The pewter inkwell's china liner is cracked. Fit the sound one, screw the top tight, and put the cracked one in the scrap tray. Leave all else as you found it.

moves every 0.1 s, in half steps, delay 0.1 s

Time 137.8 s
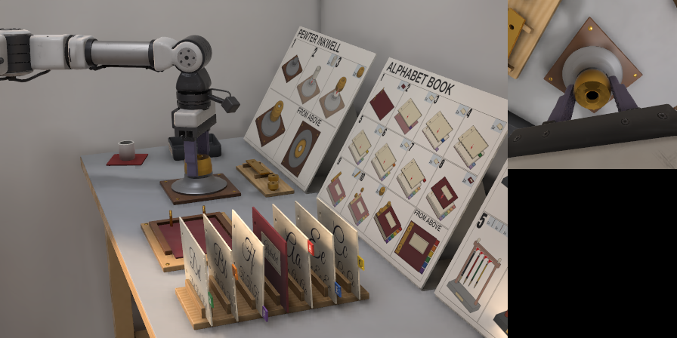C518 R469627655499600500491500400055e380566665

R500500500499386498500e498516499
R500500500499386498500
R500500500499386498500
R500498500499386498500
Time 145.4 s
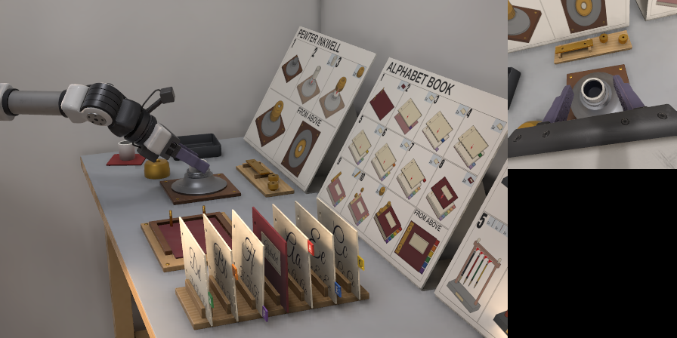C518 R470623655574561528536500407066e341587664

hold
hold
R500500500500500500464
hold
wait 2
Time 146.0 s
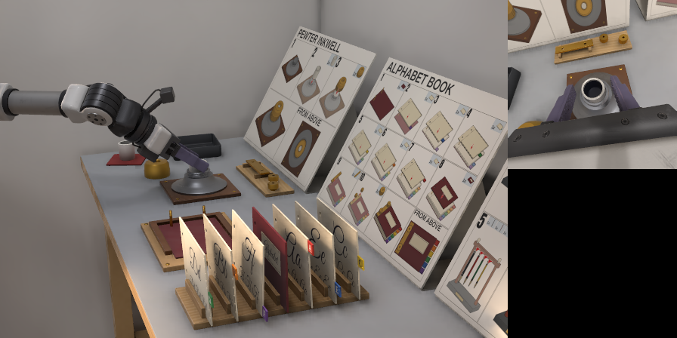C518 R470623655574561528536500407037e340587664

hold
hold
R500498500
R500484500
R499466502
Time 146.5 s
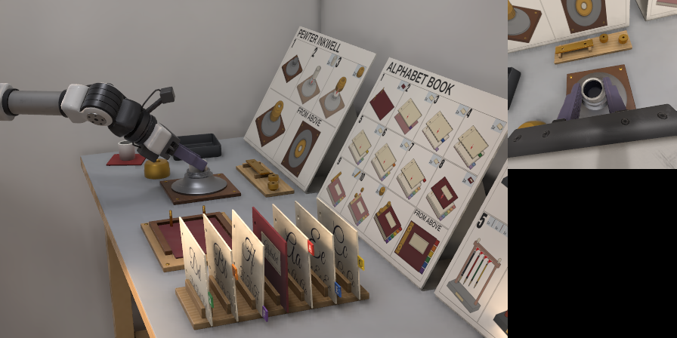C518 R470623655574562528536500407035e340586664

R497450513
R496446532500498500500
R493456564500492500500e490460509
R489474590500484500500e483474505
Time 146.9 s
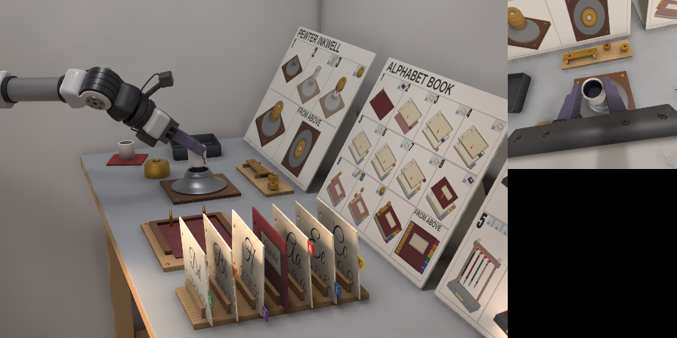C518 R469613662573562530538500408035e339579666

R488490607502482499500e486482502
R489498611502482499500e488488501
R487500611500484500500e490490501
R486500609499484498500e496490501
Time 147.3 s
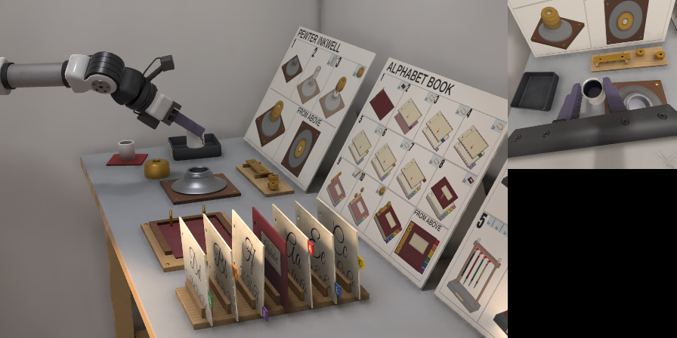C518 R468612681569561538548500412035e337576666

R486498609499484498500
R486500609500484500500
R486500609502482499500
R487504605502482499500
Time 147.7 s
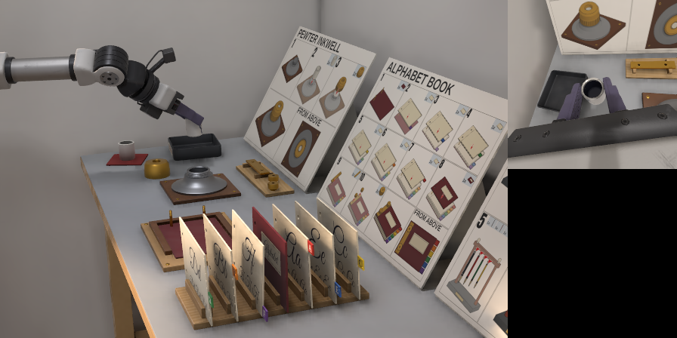C518 R465612703565561545557499418035e338574667

R489512590500484500500e518496504
R492522571500490500500
R494532545
R496536524500498500500
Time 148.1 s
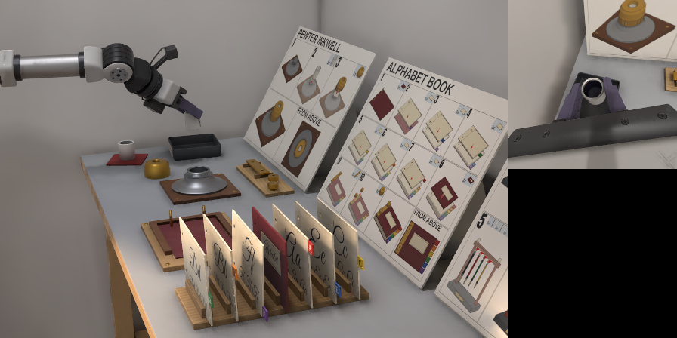C518 R463615721560561551565500424035e341575667

R498524509
R501510502
hold
hold
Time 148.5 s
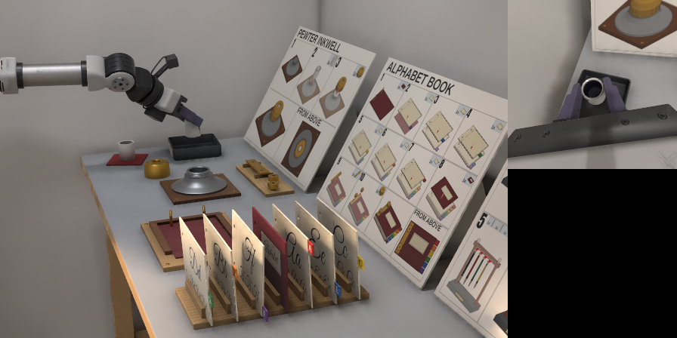C518 R463619723560561551565500424035e341577667

R499508498
R501518498
R500526500
R500528500
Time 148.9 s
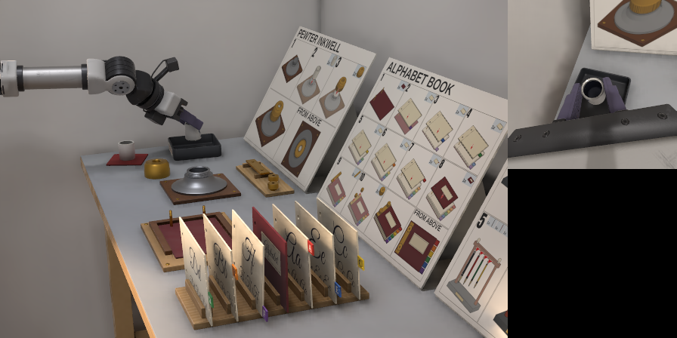C518 R463623723560561551565500424035e342579666

R500528500
R500524500
R500520500
R500514500
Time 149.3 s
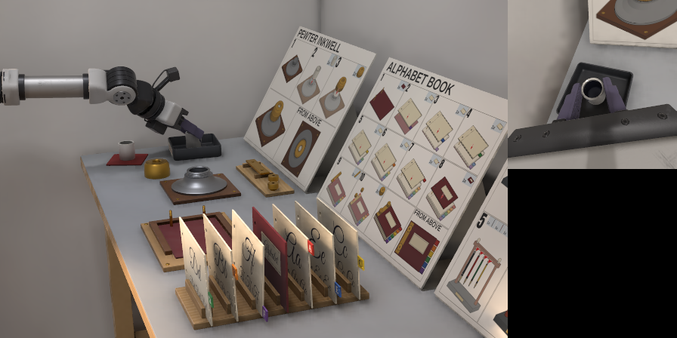C518 R463627722560561551565500424035e342582665

R500508500
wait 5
R498500501
hold
hold
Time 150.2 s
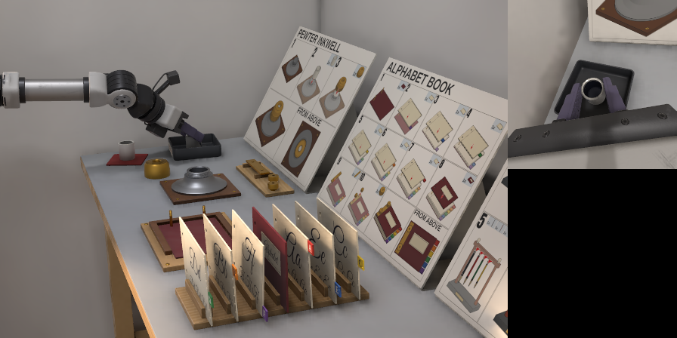C518 R462628723560561551565500424035e342582665

hold
R500502500500500500525
hold
hold
hold
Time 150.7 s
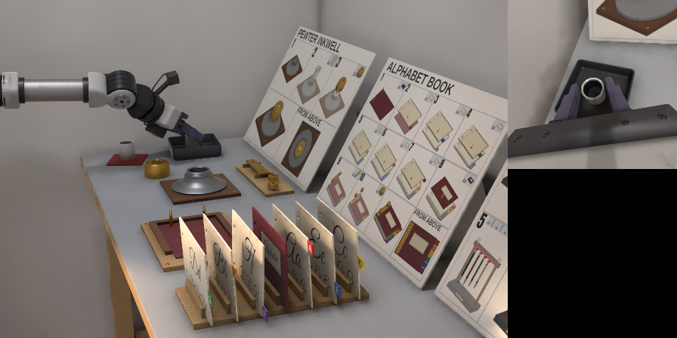C518 R462628723560561551565500424060e342583665

hold
hold
R499486498
R495464495e491474506
R478446489
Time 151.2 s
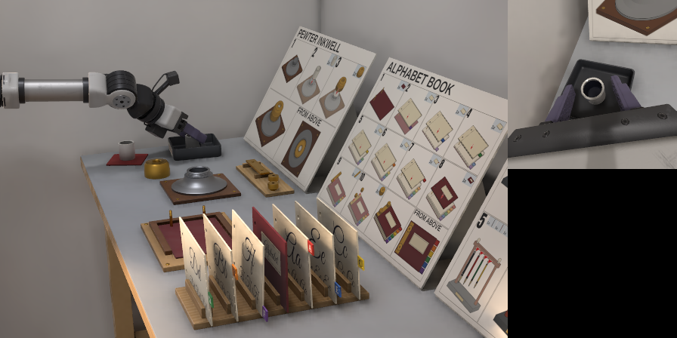C518 R462627722560561551565500424060e341581665

R454442482501502502500
R431454473
R411472470499504502500
R400490467498504501500e398486470
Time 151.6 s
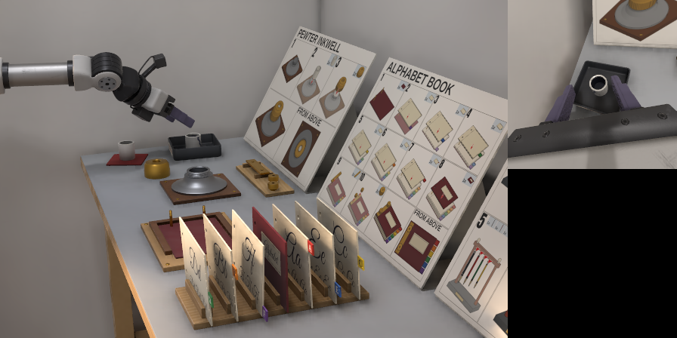C518 R452616718560561551564500424060e327576664

R396498468498504501500e399484463
R402504469498504501500
R409506471499506502500
R425514475
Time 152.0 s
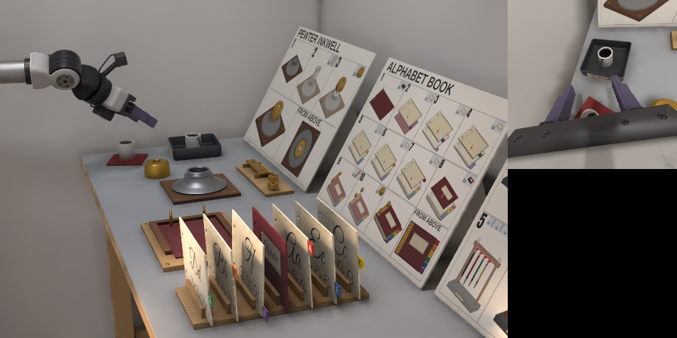C518 R430616711562562548562500421060e308573656

R446520484
R468522490
R486514495
hold
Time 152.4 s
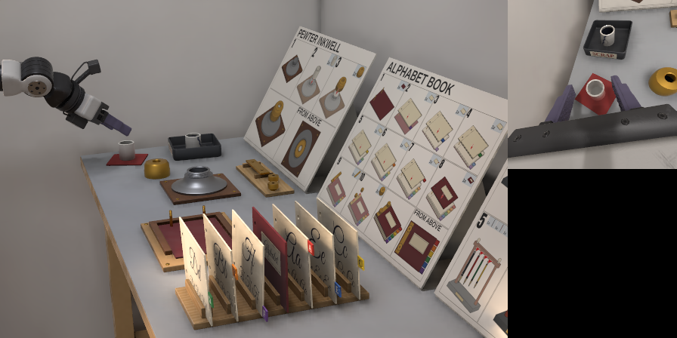C518 R422619708562562548561500421060e301575651

hold
hold
R505512505
R510524508
R513532511e517514508
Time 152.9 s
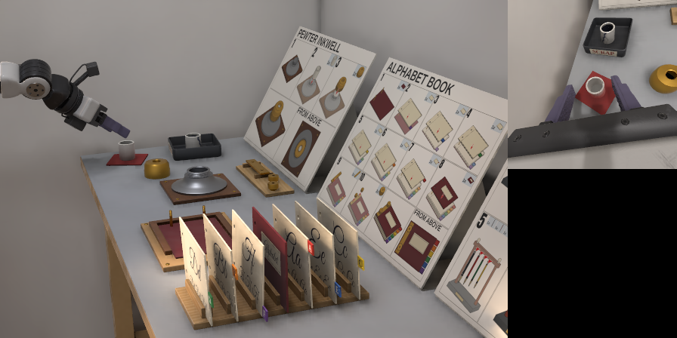C518 R422621709562563548561500421060e302576651

R513532511
R513526509
R510520506
R505512505
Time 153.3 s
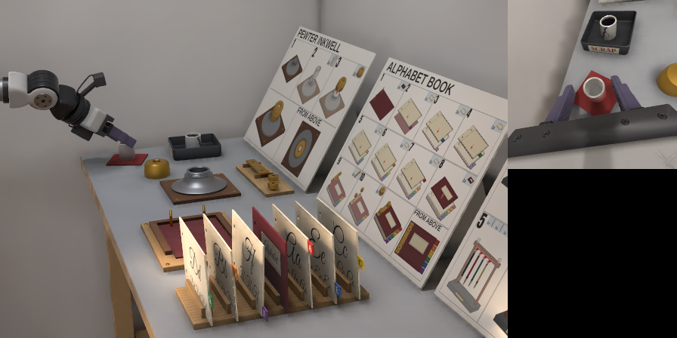C518 R425627711562563548561500421060e305579652

hold
hold
hold
R500498500500500500470
hold
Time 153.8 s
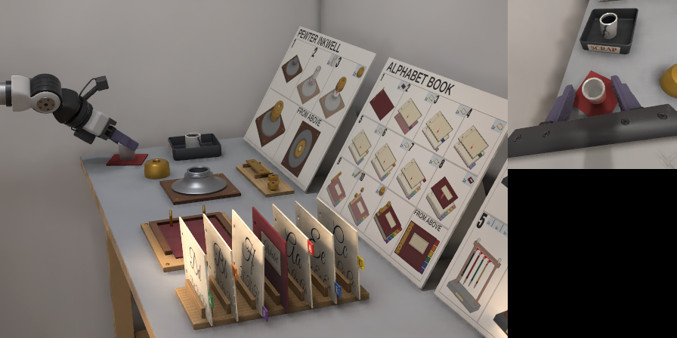C518 R426628711562563548561500421060e305580652

R500500500
hold
hold
hold
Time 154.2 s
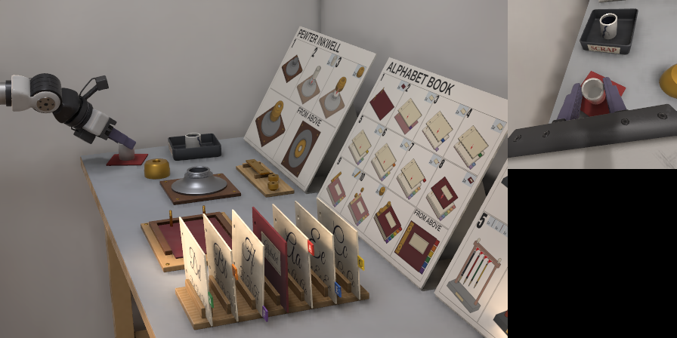C518 R426628711562563548561500421035e305580652

R500490500
R500474500500500500495
R503450497
R508434490e499456511
R523434471500504500500
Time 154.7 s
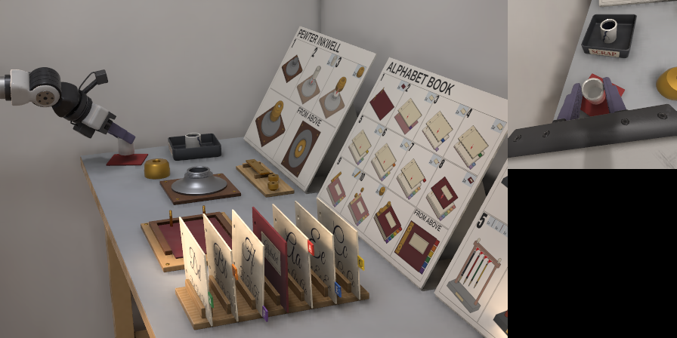C518 R426621711562563548561500421035e305574654

R544448447500510500500
R562468425500512500500
R570486415500512500500e539508521
R573496410500514500500e546510523
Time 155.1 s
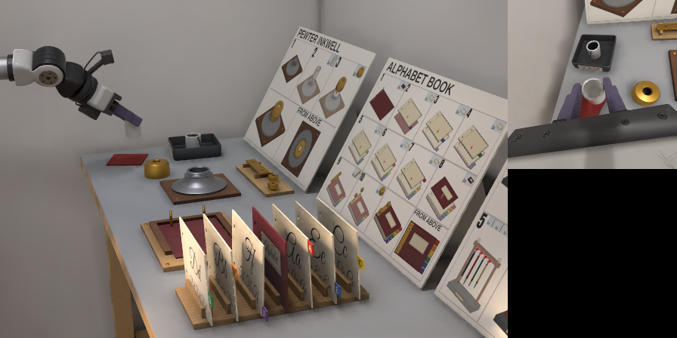C518 R435612699564563544556500417035e310572657

R573500410500514500500e548516522
R573502410500514500500e556520522
R573500410499514498500e560518521
R571500410499514498500e568514521
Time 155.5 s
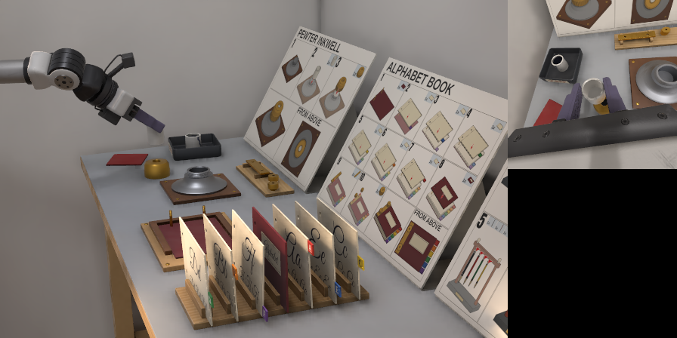C518 R450611681568563537548500412035e321575662

R571500410500514500500
R566502416500514500500
R560504424500514500500
R548510439500510500500
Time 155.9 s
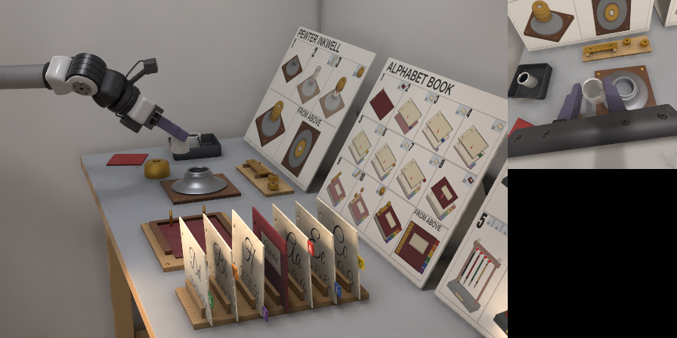C518 R464612663572563531539500408035e335579665

R534516458e543510505
R520518474e525510501
Re510508499
hold
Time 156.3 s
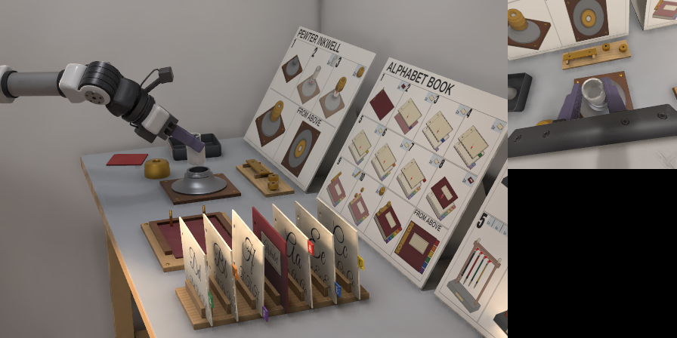C518 R470615655573563528536500407035e342581666

hold
hold
R502508499
R502518499
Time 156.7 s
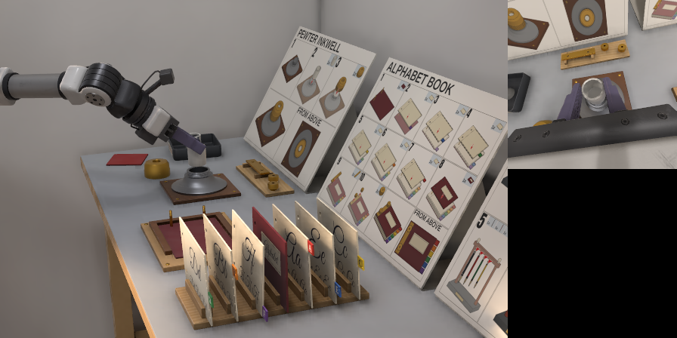C518 R470615655573563528536500407035e341581665

R502526499
R501528502
R500526500
R500522500
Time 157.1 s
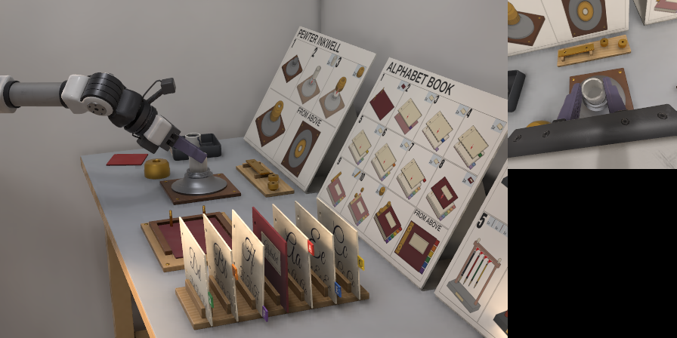C518 R470621655573563528536500407035e341585664

R500518500
R500516500
hold
hold
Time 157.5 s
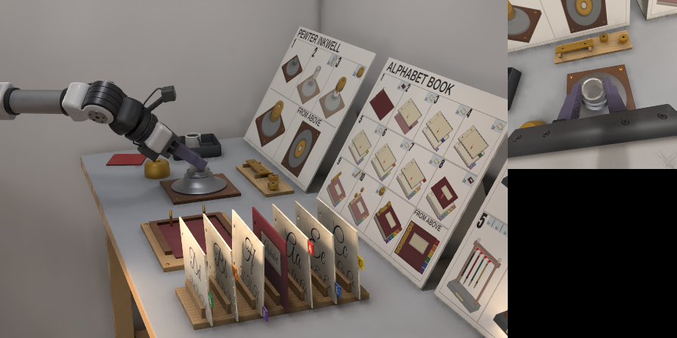C518 R470623655573562528536500407035e341587663

R500500500500500500500
hold
hold
hold
R500500500500500500537
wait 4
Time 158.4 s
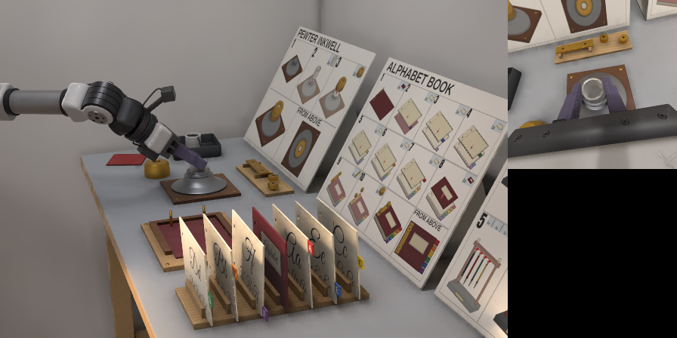C518 R470623655573562528536500407053e341587663

hold
hold
hold
hold
R496484499497500505500
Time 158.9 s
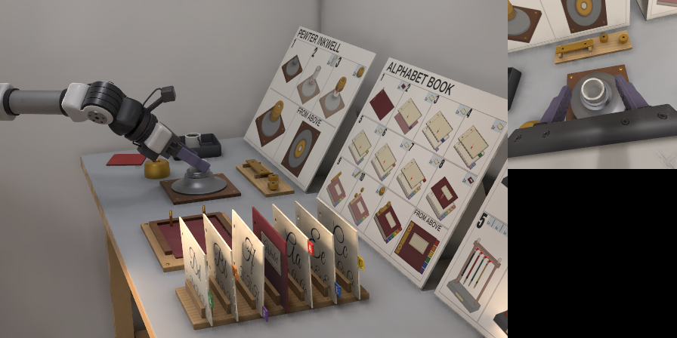C518 R470623655573562528536500407072e341587663

R489462499494500510500
R477450508494500514500
R467454524493498519500
R466470534490498525500
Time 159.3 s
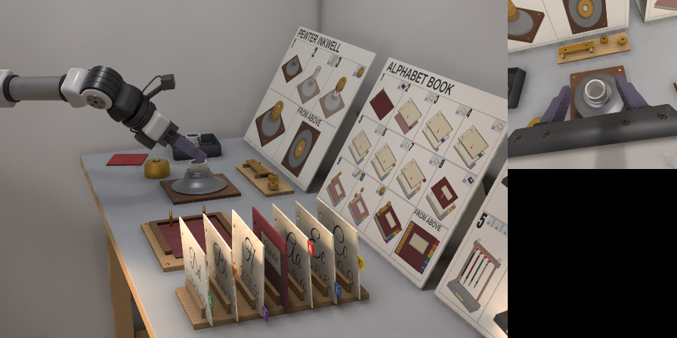C518 R467616656568568526536500407072e340577666

R470486533486498533500
R471496531485498535500
R468500534485496535500
R463502539485496535500
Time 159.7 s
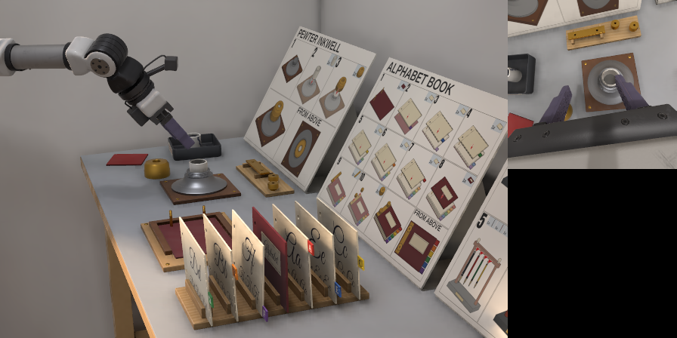C518 R460613664548585520539499408072e343564669

R462504543485498535500
R464504543485498535500
R465506539485498535500
R467506532487498535500
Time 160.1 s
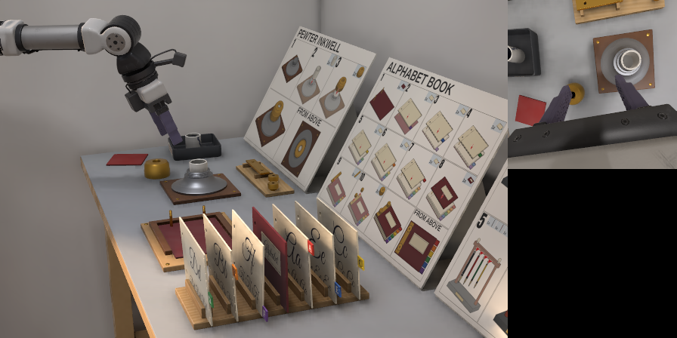C518 R452614672525596510540499408072e347557669

R471508529487496535500
R472512528488496530500
R473518530490498524500
R477528529494500516500
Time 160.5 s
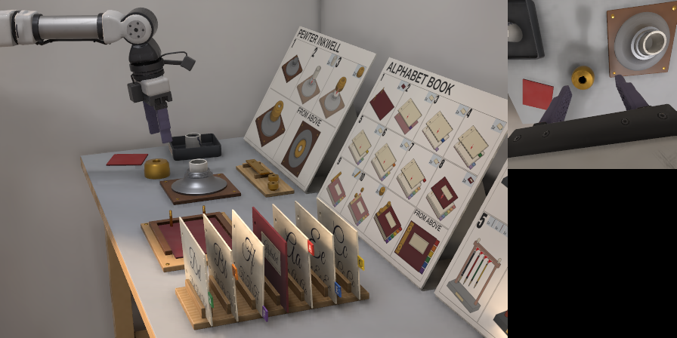C518 R446616678505600502542500409072e354555670

R483538521496500509500
R491532511
R497514505501500502500
hold
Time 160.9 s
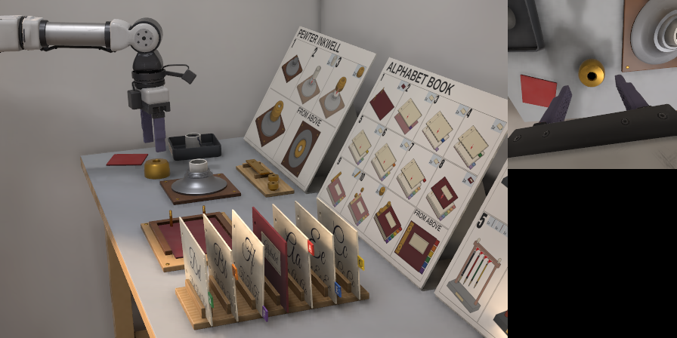C518 R444622681500600500542500409072e355557670

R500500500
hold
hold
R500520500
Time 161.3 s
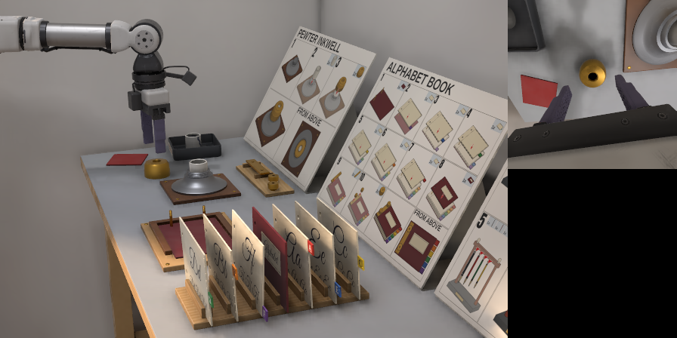C518 R444622681500600500542500409072e355557670

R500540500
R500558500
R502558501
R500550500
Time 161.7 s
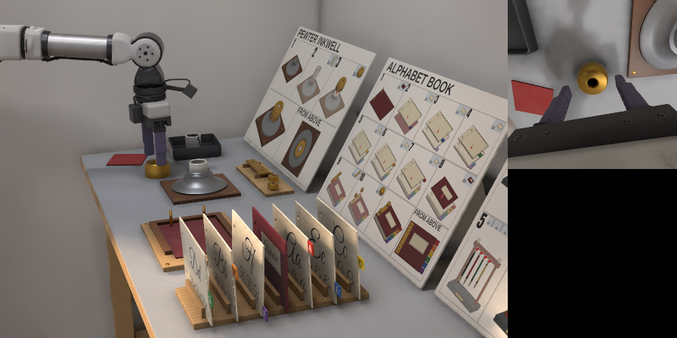C518 R444632681500600500542500409072e356561670

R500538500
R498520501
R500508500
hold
